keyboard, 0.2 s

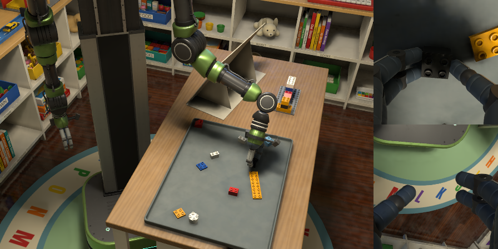R -520 1362 1438, 17 92 -35, 40 -39 -83, 45, tips 0 -32 145, 12 30 147, -12 30 147. L 265 1180 1169, 0 100 0, -46 0 -89, 29, tips 0 23 146, 12 -22 147, -12 -22 147. Base. Camera 1989, 1 65 76, 100 -1 0

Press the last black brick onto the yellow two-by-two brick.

L> x18 thumb 0 -19 -10 index 0 16 -6 middle 0 15 -6
